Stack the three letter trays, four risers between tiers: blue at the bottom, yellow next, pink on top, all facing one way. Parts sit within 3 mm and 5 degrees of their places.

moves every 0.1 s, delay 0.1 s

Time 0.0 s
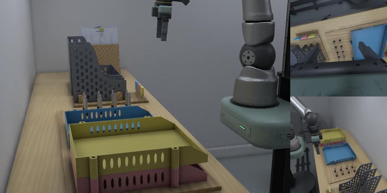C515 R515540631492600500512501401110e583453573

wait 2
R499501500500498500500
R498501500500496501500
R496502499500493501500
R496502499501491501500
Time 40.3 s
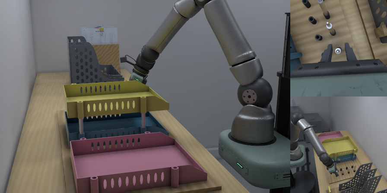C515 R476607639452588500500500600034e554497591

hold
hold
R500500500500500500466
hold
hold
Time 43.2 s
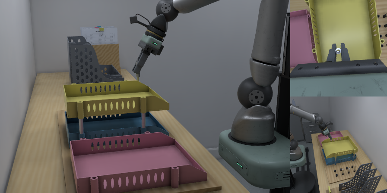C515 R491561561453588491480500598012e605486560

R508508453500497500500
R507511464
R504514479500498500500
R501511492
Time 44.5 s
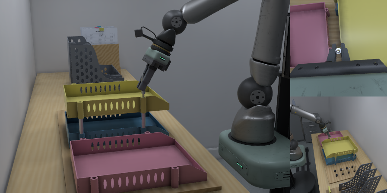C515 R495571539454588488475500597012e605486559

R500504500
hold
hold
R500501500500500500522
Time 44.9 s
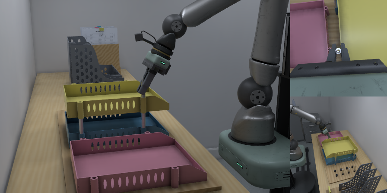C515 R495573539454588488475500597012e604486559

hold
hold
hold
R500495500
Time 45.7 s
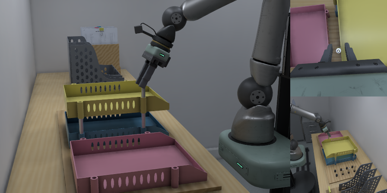C515 R494565539454588489476500597034e606486559

R489460513500503500500
R485472520500502501500
R482489527500502501500
R481504535500502500500
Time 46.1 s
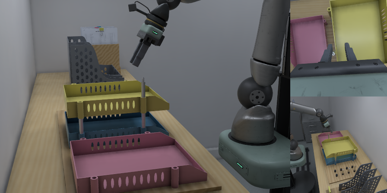C515 R489551546452587490479500598034e606486559

R479512541500502500500
R479514544500503501500
R480515545500503501500
R482515546500503501500
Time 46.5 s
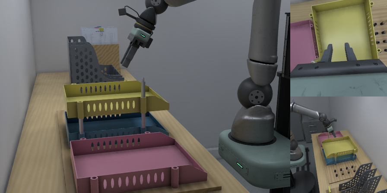C515 R479556564452587492483500599034e597485561

R484515547500503501500
R485515547500503501500
R484515547500503501500
R484515547500503501500
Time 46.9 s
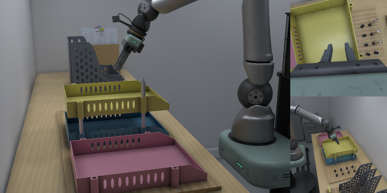C515 R472562585451587493487500599034e586485565

R484515547500503501500
R485515547500503500500
R485515546500503500500
R487518547500503501500e474509522
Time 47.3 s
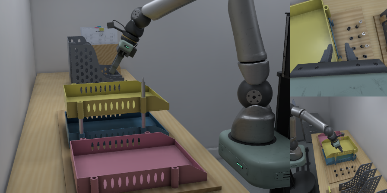C515 R465569605450587495491501600034e573487570

R490522545501503501500
R494527543501503501500
R496533538500503501500
R499538533500503501500
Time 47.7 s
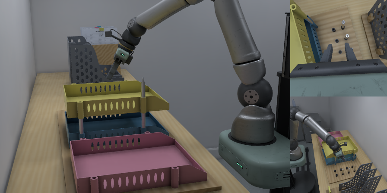C515 R461580625449586498496500600034e561492580

R501543525500503501500
R501543516
R501539509500502500500
R501531503
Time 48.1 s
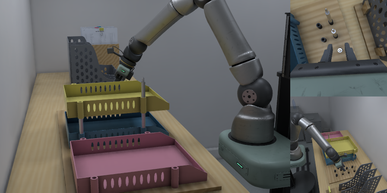C515 R461598635448586499499500600034e553498590

R501523501
R500513500
R500505500
hold
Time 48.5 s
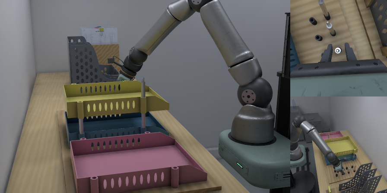C515 R461607635448586500500500600034e550501594

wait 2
R500499500500501500466
hold
R500500500
hold
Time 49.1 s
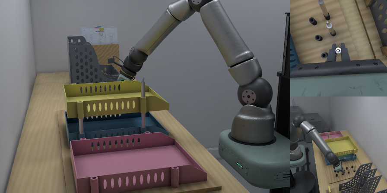C515 R461607635448586500501500600012e550501594

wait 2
R500496500
R500489500
R499480499
R498472497
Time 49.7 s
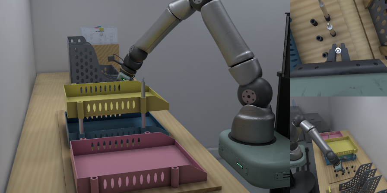C515 R461603635448586500501500600012e551500593

R494467491
R488464484
R482464476
R478466471
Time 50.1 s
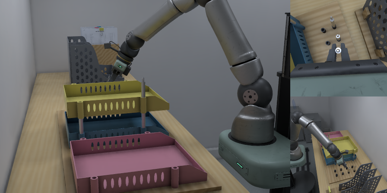C515 R457589630448586500501500600012e554496586

R476470468
R475472466
R475475465
R474477464
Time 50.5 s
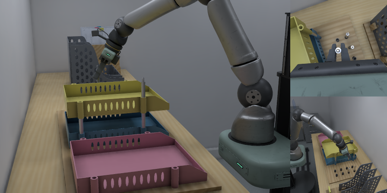C515 R447575615449586500501500600012e554494578

R473478464
R473480463
R474485465
R477491469
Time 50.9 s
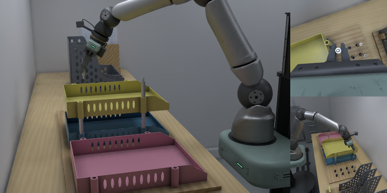C515 R435566599449586500501500600012e550495572

R483499477
R491508487
R497509496
R499505499
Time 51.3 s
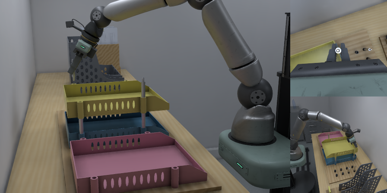C515 R429567591449586500501500600012e545497569

hold
hold
hold
R500506500
R501511500
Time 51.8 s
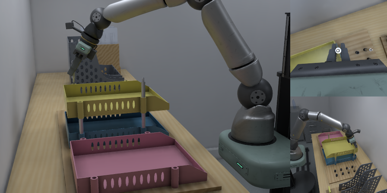C515 R429568591448586500501500600012e545498569

R501513500
R500511501
R500508500
hold
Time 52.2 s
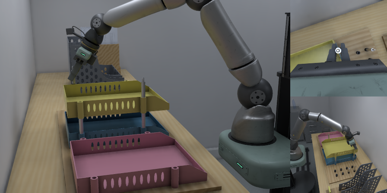C515 R429573591448586500501500600012e544498569

hold
hold
R500501500500500500522
hold
hold
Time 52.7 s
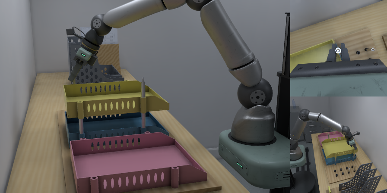C515 R429573591448586500501500600017e544498569

hold
R501494500
R504486500
R509477503
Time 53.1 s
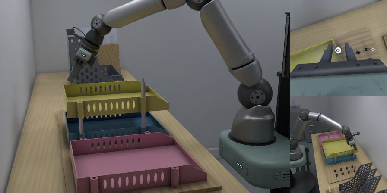C515 R429573591448586500501500600034e544498569

R515470509
R519474519
R522489529
R521508536
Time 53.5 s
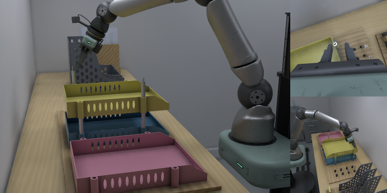C515 R435561595448585500501500600034e551495570

R520521539
R518529539
R518531539
R516534538
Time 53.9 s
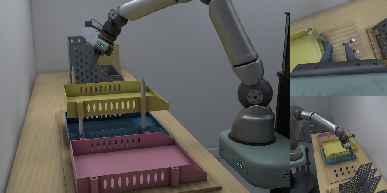C515 R444569612448585500501500600034e554494576

R513537535
R507543529
R502546522
R497546515
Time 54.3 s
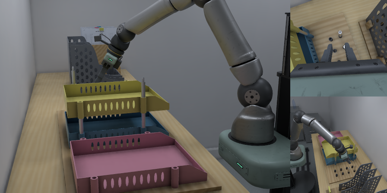C515 R450585627448586500501500600034e550497584

R494541508
R494533503
R495523501
R496513500
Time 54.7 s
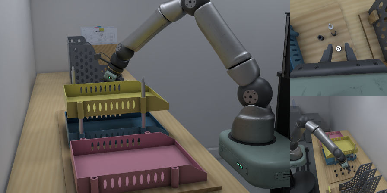C515 R447603631448586500501500600034e543504592

R498505500
hold
hold
hold
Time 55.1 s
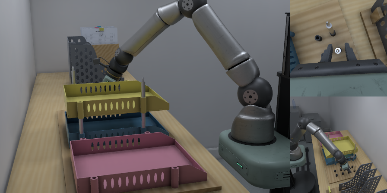C515 R447607631448586500501500600034e541506593

R500500500500499500466
hold
R500500500500500500500
hold
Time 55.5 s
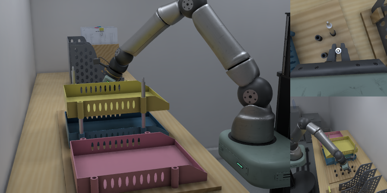C515 R447607631448586500500500600012e541506593

R500495500
R500487500
R500477499
R500468499500499500500
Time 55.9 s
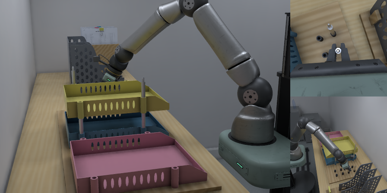C515 R447603631448586500500500600012e542505592

R500460495500498500500
R500454490500497500500
R499451481500497500500
R499454473500497500500
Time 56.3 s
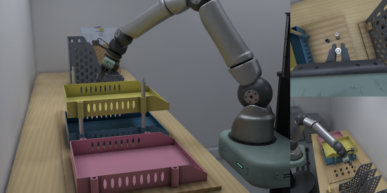C515 R447585628448585498497500600012e547500587

R499460465500497500500
R499467459500497500500
R499475453500496500500
R499482449500496500500
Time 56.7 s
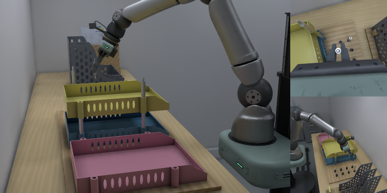C515 R446568611448585496493500600012e555494578

R499488447500497499500
R500493446500497499500
R499495446499497500500
R499496446499496500500
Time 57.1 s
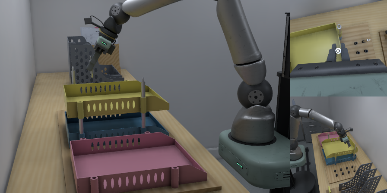C515 R446563588449586494487500599012e560491570

R499497446500496500500
R500497446500497500500
R500497445500497500500
R499498445500496500500
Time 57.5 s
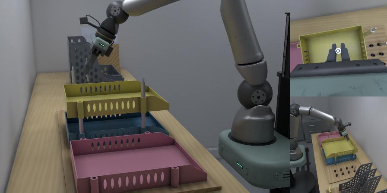C515 R446562564449586491483500598012e563489565

R498499446500496500500
R499500446499497500500
R500504448499497500500
R500508451500497500500
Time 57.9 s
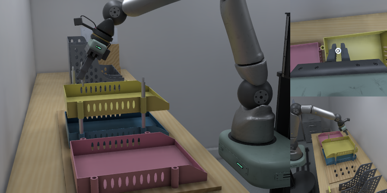C515 R446562540450586488477500597012e563490560

R499512462500498500500
R499514478500498501500
R500511491
R500506497
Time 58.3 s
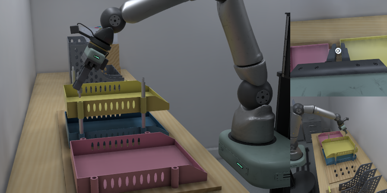C515 R446567527450585487474500597012e560491555

hold
hold
hold
R501505501
R501511501
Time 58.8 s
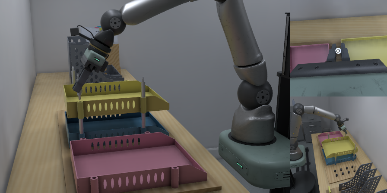C515 R446568526450585486474500597012e559491555

R500513500
R500512500
R500507500
R500502500
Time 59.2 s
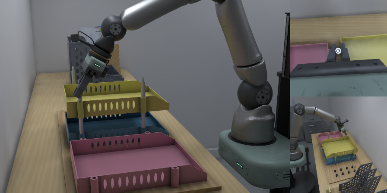C515 R446572526450585487474500597012e558492555

hold
hold
R500501500500500499522
hold
hold
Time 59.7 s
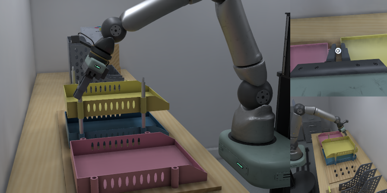C515 R446573526450586487474500597026e558492555

hold
R501495501
R503487502
R507475503500501501500
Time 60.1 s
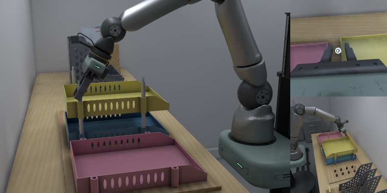C515 R446573526450586487474500597034e558492555

R510464506500502500500
R511458513500503500500
R510459522500503500500
R508467531500503499500
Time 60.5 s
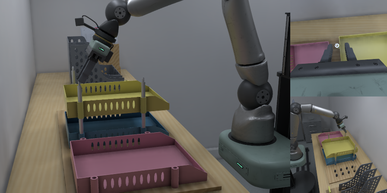C515 R450558530449585488477500597034e566489557

R503481541500503499500
R498496547500503500500
R496508549500502500500
R494514549500502500500
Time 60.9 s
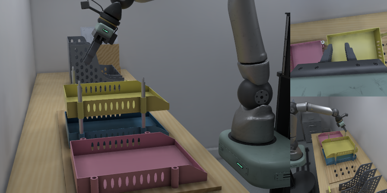C515 R452549546449586490481500598034e571487560

R493516549501503500500
R494516549501503500500
R494515549500503500500
R494515550500503500500
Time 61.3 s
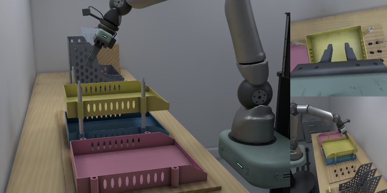C515 R449556568449586492485500599034e567488564

R494516549500503500500
R494516549500503500500
R493515549500503500500
R494515549
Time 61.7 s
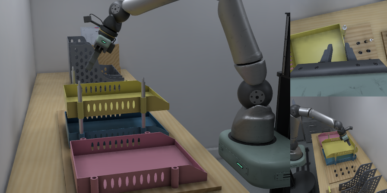C515 R446563590449586494489500599034e560491569

R494515549500502500500
R493519547501503500500
R491525543501503500500
R490532538500503500500
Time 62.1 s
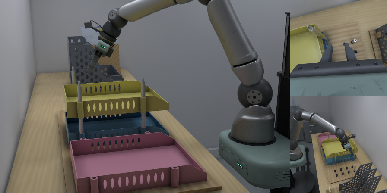C515 R443570611449586496493500600034e552495577

R489539531500503500500
R487543522500503500500
R486546514500503500500
R488545509500503500500
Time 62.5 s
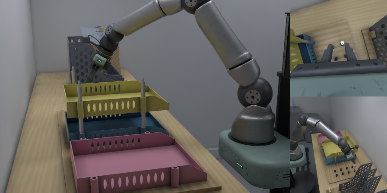C515 R438586625449586498497500600034e541503585

R490539504
R492530502501502500500
R494522500
R496513499500500500500
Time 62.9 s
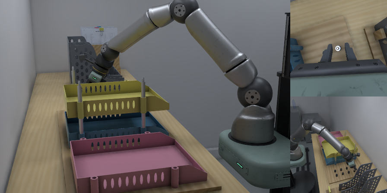C515 R433603628450586500500500600034e533510589

R498505500
R500501500
hold
hold
